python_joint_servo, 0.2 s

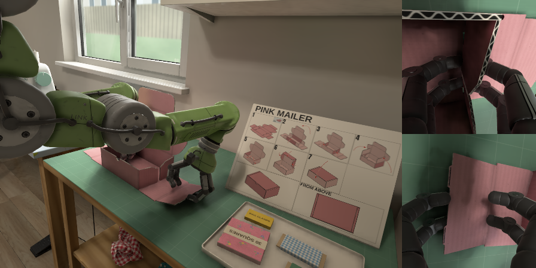R joints 5 0 64 27 128 150 13, 458 -195 18, -37 19 -91, -15 95 26, 45, tips 18 -30 131, 18 32 131, -18 32 131, -18 -32 131. L joints -18 -24 69 55 30 -125 -30, 458 134 12, 6 23 -97, -2 97 23, 0, tips 18 -1 138, 18 -14 138, -18 -15 140, -18 1 135. Torso joints 641. Base. Camera 8 -584 417, 75 57 -33, 63 -77 9
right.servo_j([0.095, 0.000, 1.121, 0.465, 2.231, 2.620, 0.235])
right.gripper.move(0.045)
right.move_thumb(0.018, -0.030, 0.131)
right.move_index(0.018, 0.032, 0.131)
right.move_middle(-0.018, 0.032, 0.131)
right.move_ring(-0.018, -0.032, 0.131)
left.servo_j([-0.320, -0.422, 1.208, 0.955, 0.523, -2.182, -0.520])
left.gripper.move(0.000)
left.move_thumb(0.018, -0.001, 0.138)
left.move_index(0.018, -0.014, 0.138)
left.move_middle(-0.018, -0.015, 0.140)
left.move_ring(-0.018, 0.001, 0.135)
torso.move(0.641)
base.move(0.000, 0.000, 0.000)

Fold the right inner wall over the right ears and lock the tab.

right.servo_j([0.102, -0.081, 1.184, 0.504, 2.272, 2.581, 0.104])
right.gripper.move(0.041)
right.move_thumb(0.018, -0.025, 0.130)
right.move_index(0.018, 0.032, 0.130)
right.move_ring(-0.018, -0.032, 0.130)
left.servo_j([-0.325, -0.417, 1.181, 0.947, 0.501, -2.160, -0.526])
left.move_thumb(0.018, -0.011, 0.130)
left.move_index(0.018, -0.010, 0.140)
left.move_middle(-0.018, -0.020, 0.144)
left.move_ring(-0.018, -0.007, 0.130)
torso.move(0.640)
